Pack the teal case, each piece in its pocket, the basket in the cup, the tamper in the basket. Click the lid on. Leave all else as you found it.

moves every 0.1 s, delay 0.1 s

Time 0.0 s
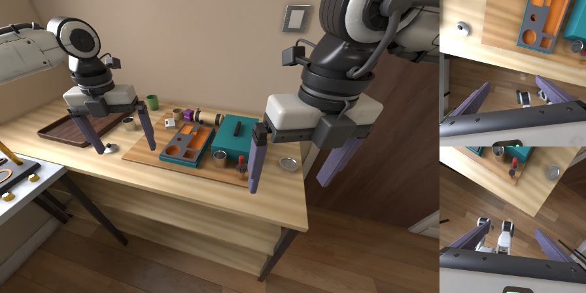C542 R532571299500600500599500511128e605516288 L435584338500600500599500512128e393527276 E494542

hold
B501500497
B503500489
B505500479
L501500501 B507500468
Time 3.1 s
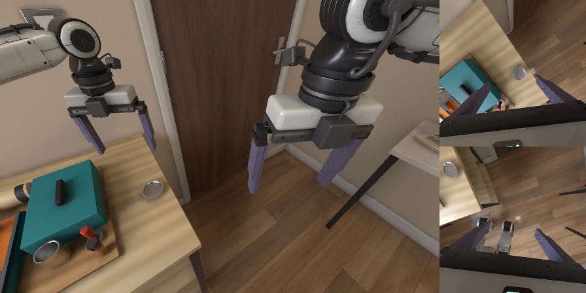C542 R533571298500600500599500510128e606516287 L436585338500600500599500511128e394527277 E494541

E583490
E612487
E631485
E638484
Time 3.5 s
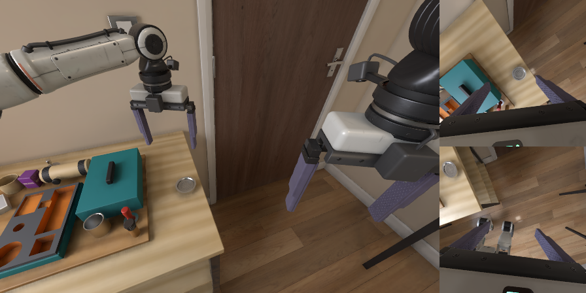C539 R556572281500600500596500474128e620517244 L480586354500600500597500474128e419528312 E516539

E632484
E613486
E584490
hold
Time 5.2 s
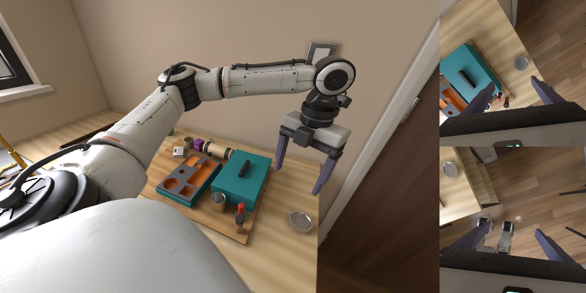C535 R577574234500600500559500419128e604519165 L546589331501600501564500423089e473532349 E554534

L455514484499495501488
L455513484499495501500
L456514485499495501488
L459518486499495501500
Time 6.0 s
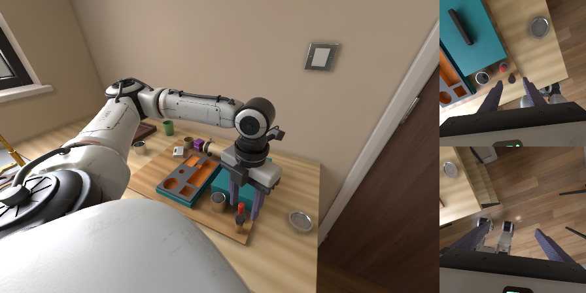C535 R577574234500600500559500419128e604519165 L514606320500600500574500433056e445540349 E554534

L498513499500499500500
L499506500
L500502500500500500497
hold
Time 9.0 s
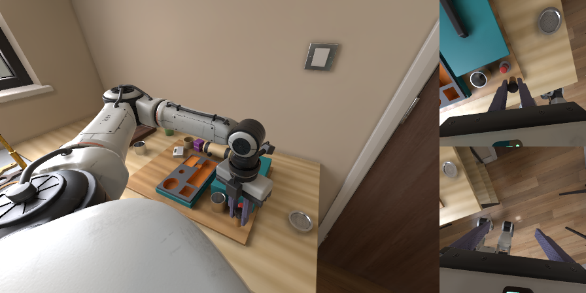C535 R577574234500600500559500419128e604519165 L512610323500600500577500436027e441541348 E554534

L472484530500492500500
L467493536500491500500
L465498538500491501500
L465500538500490501500
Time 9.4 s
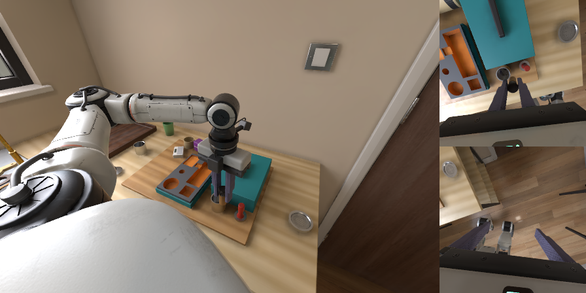C535 R577574234500600500559500419128e604519165 L498605337500600499585499447027e423542341 E554534

L465500538501490501500
L466500537501490500500
L466500537501490500500
L465500538500490501500e483505485
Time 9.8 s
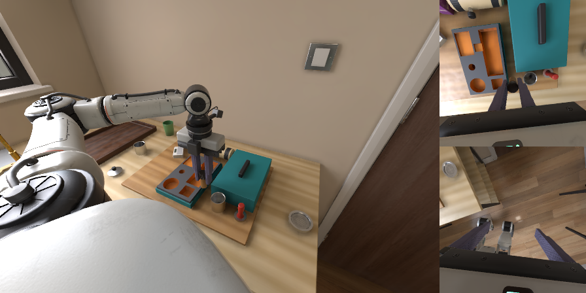C535 R577574234500600500559500419128e604519165 L482605354501600500592499461027e410544332 E554534

L466500538500491501500e488506488
L466499537501491501500e490505490
L467500536501492500500
L473508529501493500500
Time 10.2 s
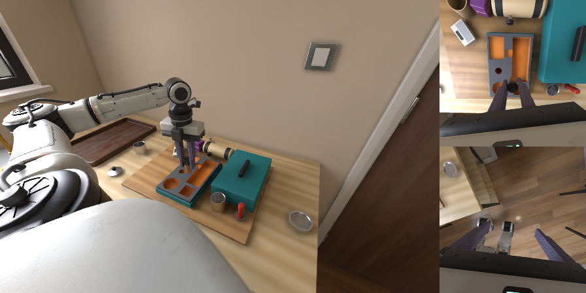C535 R577574234500600500559500419128e604519165 L467605371501600499596499474027e406546328 E554534

L481514521501495501500
L490515512501497501500
L496512505501498500500
hold
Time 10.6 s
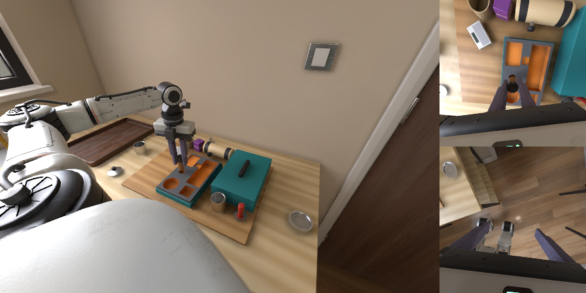C535 R577574234500600500559500419128e604519165 L461611377500600500598500479027e405545327 E554534

hold
L501500499
hold
hold
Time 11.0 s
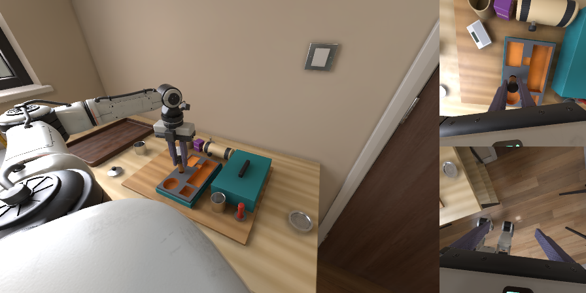C535 R577574234500600500559500419128e604519165 L461612377500600500598500480027e405545327 E554534

hold
L500501500
L501503500499500500500
L501505500
L501505500
L500505500
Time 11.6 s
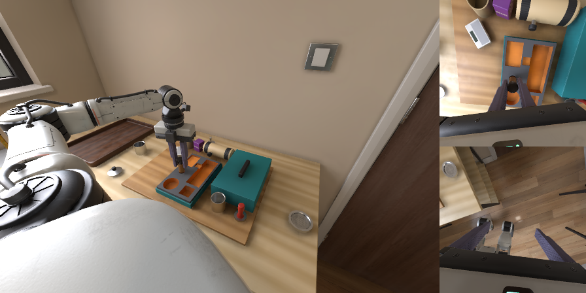C535 R577574234500600500559500419128e604519165 L461613376500600499598500480027e405545327 E554534

L500505500
L500506500
L500506500
L500505500
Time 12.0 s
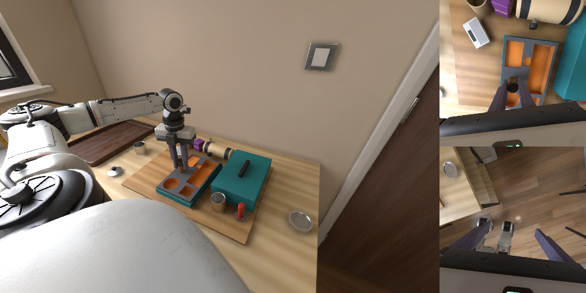C535 R577574234500600500559500419128e604519165 L461616377500600499598500480027e405545327 E554534

L500505500
L500505500
L500505500
L500505500
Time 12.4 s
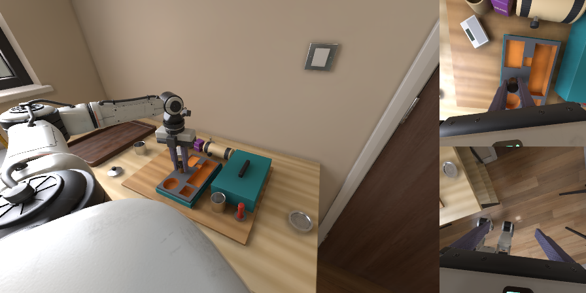C535 R577574234500600500559500419128e604519165 L461618377500600499598500480027e405545327 E554534

L500505500
L500504500
hold
hold
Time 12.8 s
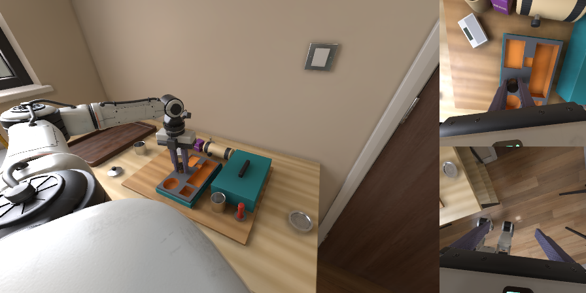C535 R577574234500600500559500419128e604519165 L461620377500600499598500480027e405545328 E554534

L500501500500500500516
hold
hold
hold
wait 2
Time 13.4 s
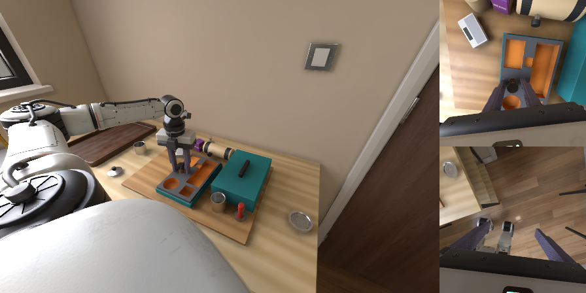C535 R577574234500600500559500419128e604519165 L461620376500600499598500480043e405545327 E554534

L500496500
L500489500
L500479502500499500504
L498468507500496500500
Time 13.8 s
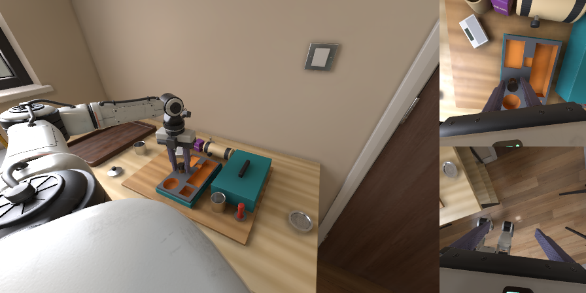C535 R577574234500600500559500419128e604519165 L461616377500600499598500480043e405545327 E554534

L495472517500494500510
L491487531500493500500
L488502541500492501507
L487511545500491501500
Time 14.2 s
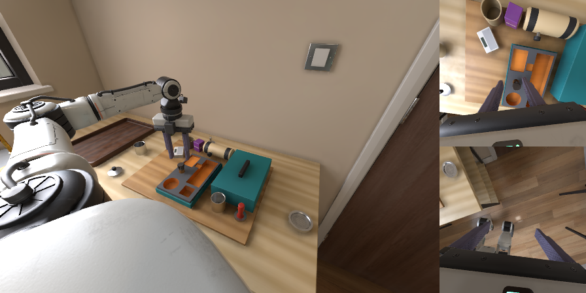C535 R577574234500600500559500419128e604519165 L458607387500600499599499489059e410544332 E554534

L487515547501490500507
L486517548501490500500
L487516544501491501504
L489516537502493501500
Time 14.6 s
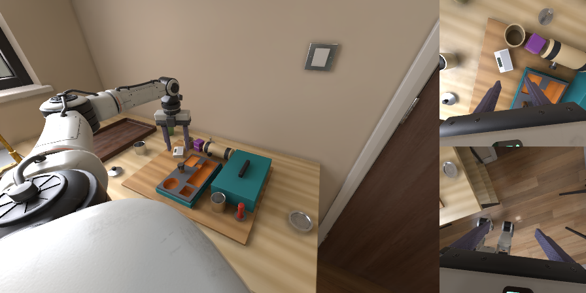C535 R577574234500600500559500419128e604519165 L452614407501600498600500504070e423543341 E554534

L492514526502495501500
L495512514
L498509506501499500500
L499504502501499500500
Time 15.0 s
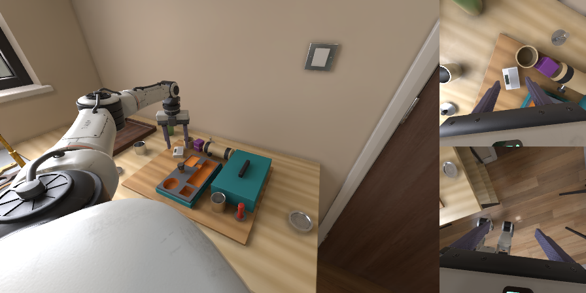C535 R577574234500600500559500419128e604519165 L450619416500600499599500510071e431545344 E554534

hold
hold
hold
L499507501
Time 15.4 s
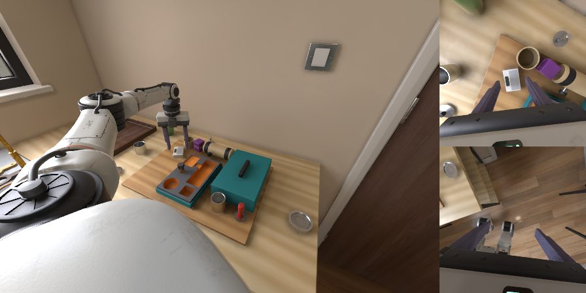C535 R577574234500600500559500419128e604519165 L450620417500600500599500511071e430545344 E554534

L498514501500499500489
L499515500
L499512500
L500506500
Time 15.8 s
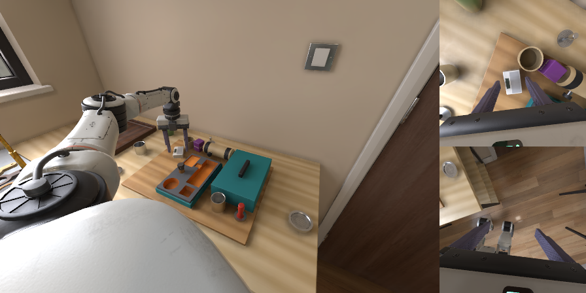C535 R577574234500600500559500419128e604519165 L449625417500600500599500512070e431546345 E554534

hold
L500500500
L500500500500500500480
hold
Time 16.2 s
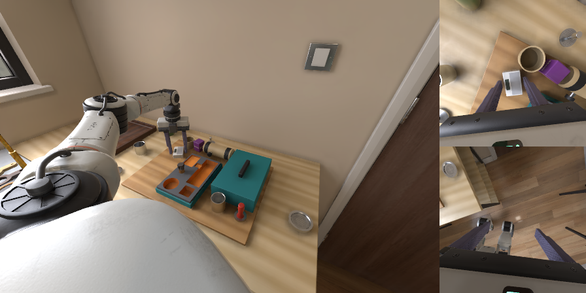C535 R577574234500600500559500419128e604519165 L449626417500600500599500512049e431546345 E554534

hold
hold
L500500500500500500492
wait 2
L501492500500502500500
L502483498500506500500
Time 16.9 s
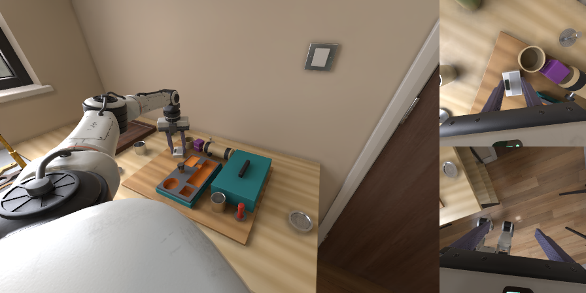C535 R577574234500600500559500419128e604519165 L449625417500600500599500511045e431546345 E554534

L508475490500511500500
L515471482500515500500
L520477476500517500500
L523487473499518500500
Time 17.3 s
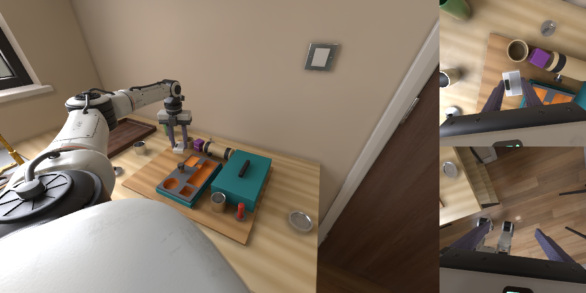C535 R577574234500600500559500419128e604519165 L455614410500600501599500489045e423543341 E554534

L525492471499518500500
L526493471499517499500
L522500473499515500500
L518508478499513500500
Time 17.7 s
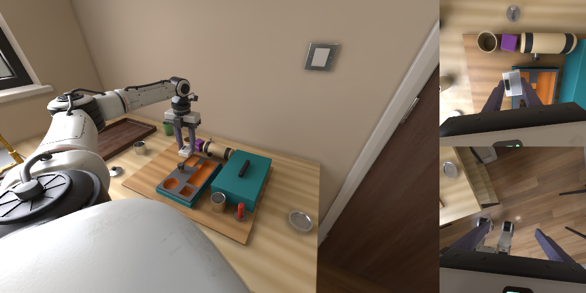C535 R577574234500600500559500419128e604519165 L466612397500600501593501464045e419543339 E554534

L511512487499509499500
L505511495500505499500
L501507499
hold
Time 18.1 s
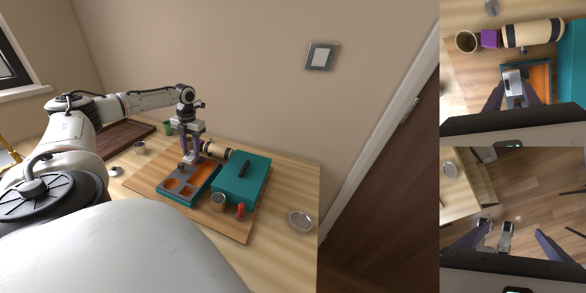C535 R577574234500600500559500419128e604519165 L469616394500600501589500455045e418543338 E554534

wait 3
L500501500
L500503500499501501500
L500504500
L500504501
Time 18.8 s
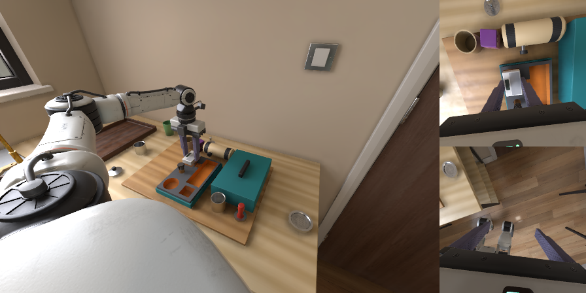C535 R577574234500600500559500419128e604519165 L469617394500600500589500455045e419544339 E554534

L500504500
L500505500
L500505500
L500504500
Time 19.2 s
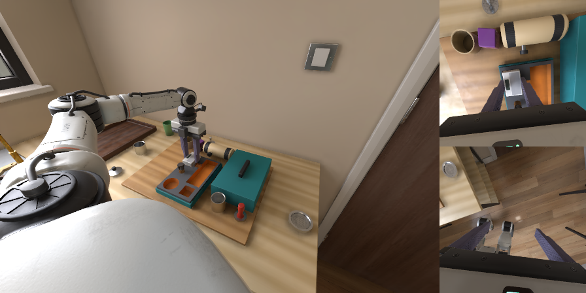C535 R577574234500600500559500419128e604519165 L469619394499600499589500455045e419544339 E554534

L500503500
hold
hold
L500501500500500500516
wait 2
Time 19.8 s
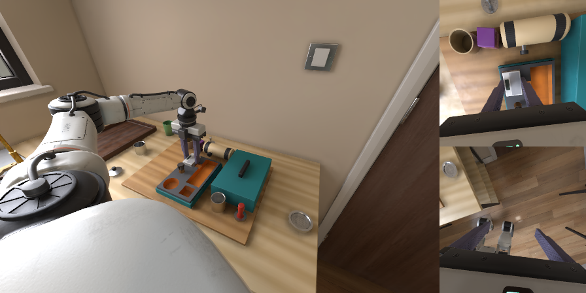C535 R577574234500600500559500419128e604519165 L469620394500600500589500455045e419544339 E554534

hold
hold
hold
L500499500
L500494501501497500500
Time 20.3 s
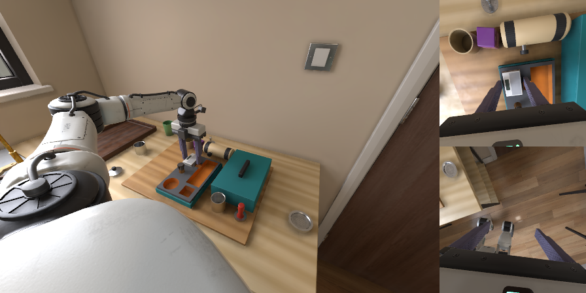C535 R577574234500600500559500419128e604519165 L469620394500600500589500455061e419544339 E554534

L499487504502492499505
L498482513503485498500
L496481524505479498509
L494487533507476499500
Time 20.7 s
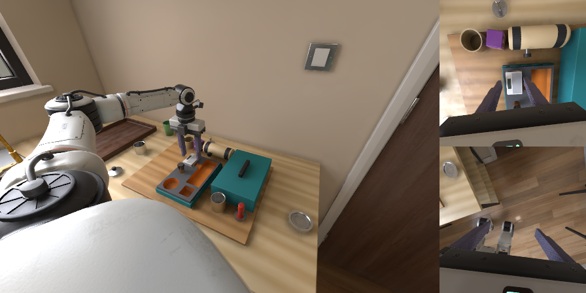C535 R577574234500600500559500419128e604519165 L468614398501600504596500470061e419543339 E554534

L492494538507474499513
L492498539508472500500
L492499538508472501517
L491499538508473501500
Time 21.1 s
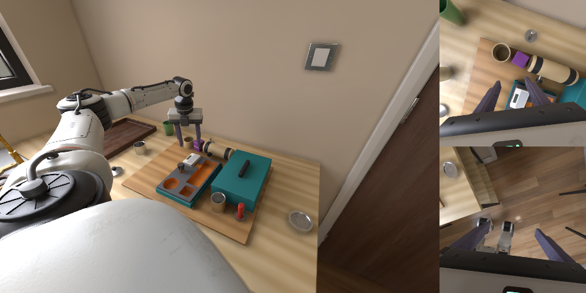C535 R577574234500600500559500419128e604519165 L465611415498599515599500512078e426544343 E554534

Re500500500 L491499539508474502503e528498512
L491501535507477503500e532498512
L493502529505482503500e531499510
L495506517503489502500
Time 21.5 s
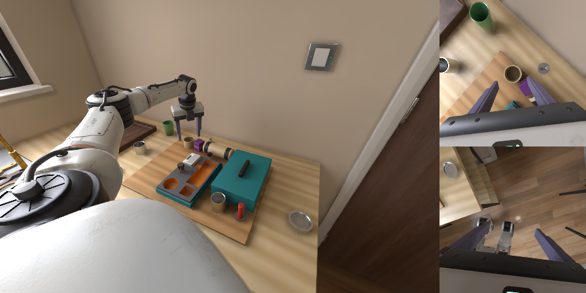C535 R577574234500600500559500419128e604519165 L461611430488597522588500547081e440543348 E554534

L498507508503494501500
L499505503
L500502501
L500501500500500500500
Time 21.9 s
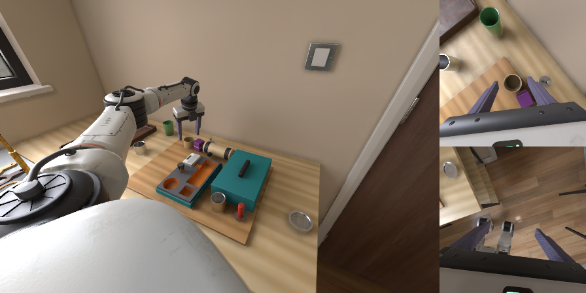C535 R577574234500600500559500419128e604519165 L460614434485596523584500555081e442544348 E554534

hold
hold
L500504499
L499508499500500500493
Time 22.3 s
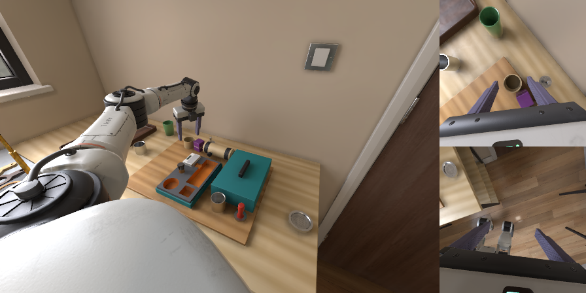C535 R577574234500600500559500419128e604519165 L460615434485596523584500555081e442544348 E554534

L499513499
L500515499500500500489
L500512499
L500507500
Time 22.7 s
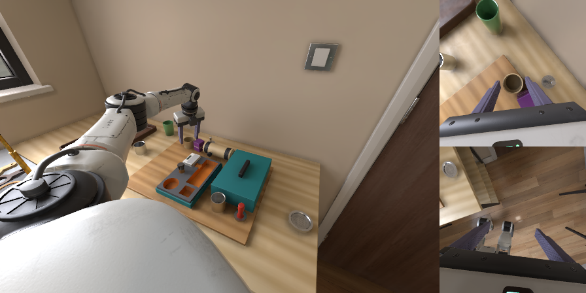C535 R577574234500600500559500419128e604519165 L460620433485596523584500555070e442546348 E554534

L500504500
hold
hold
L500499500500500500479
hold
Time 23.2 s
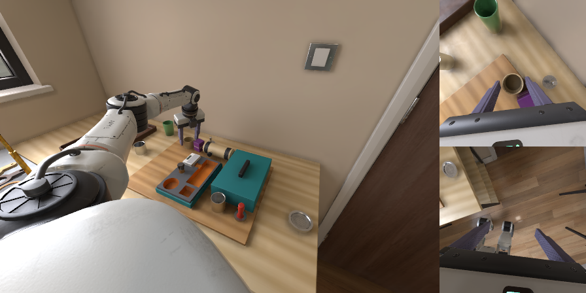C535 R577574234500600500559500419128e604519165 L460621433485596523584500555070e442547348 E554534

L500500500
hold
hold
hold
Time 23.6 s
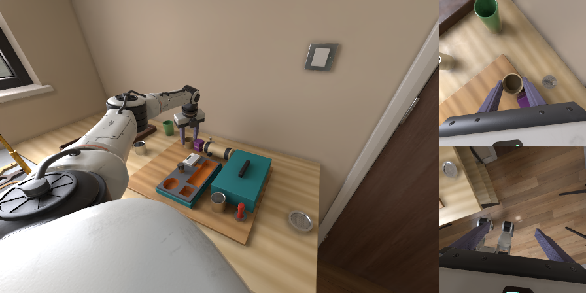C535 R577574234500600500559500419128e604519165 L460621433485596523584500555055e442547348 E554534

hold
L500500500500500500492
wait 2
L500493500
L500483500
L500472500
L500464498500501500500
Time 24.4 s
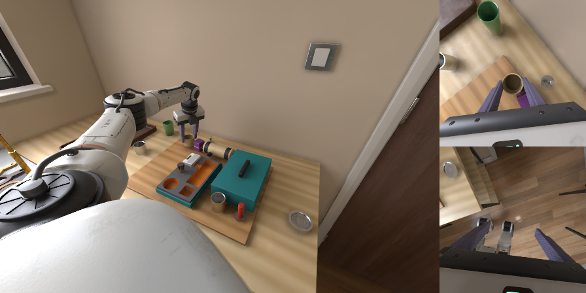C535 R577574234500600500559500419128e604519165 L460614433485596523584500555055e442544348 E554534

L499464489500504500500
L498470479500508500500
L497481466499510500500
L496492455499512500500
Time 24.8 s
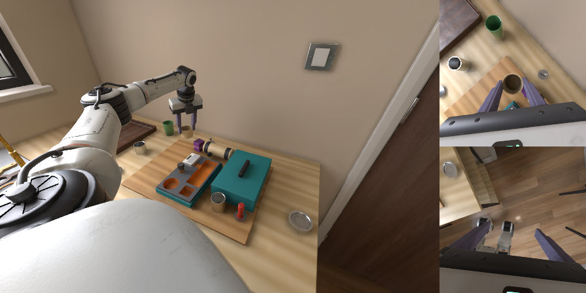C535 R577574234500600500559500419128e604519165 L459601424487596525589500546055e428542343 E554534

L496497450499514500500
L496497448499514500500
L496498448498515500500
L496498449498515500500e468507471
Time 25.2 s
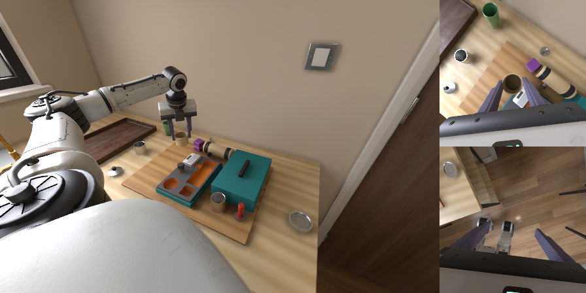C535 R577574234500600500559500419128e604519165 L457599402493596528597500525055e409543331 E554534

L496498449498515500500e471509470
L497498449498515500500e474508470
L497498448498515500500e475506468
L496499449499515500500e477507466
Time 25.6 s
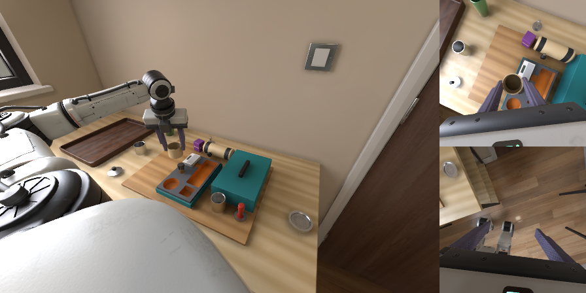C535 R577574234500600500559500419128e604519165 L456598379499596528600500502055e396547317 E554534

L496506453499514500500e480508466
L498515459498512500500e483507469
L499525473498510500500e489505476
L499529487499508500500
